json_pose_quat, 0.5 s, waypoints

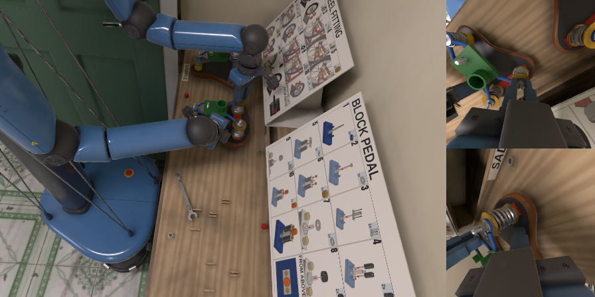R 498 15 63, 33 56 -76, -38 -66 -65, 0. L 547 115 122, 0 0 -100, 74 67 0, 18. Base. Camera 432 -544 865, 7 52 -85, 99 3 11
{"right": {"position": [0.498, 0.015, 0.063], "rotation": [0.332, -0.907, 0.242, -0.092], "gripper": 0.000}, "left": {"position": [0.547, 0.115, 0.122], "rotation": [0.000, -0.405, -0.914, 0.001], "gripper": 0.018}, "base": [0.000, 0.000, 0.000]}

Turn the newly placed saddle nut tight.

{"right": {"position": [0.497, 0.015, 0.060], "rotation": [0.330, -0.908, 0.242, -0.091], "gripper": 0.001}, "left": {"position": [0.548, 0.115, 0.122], "rotation": [0.001, -0.262, -0.965, 0.001], "gripper": 0.000}}
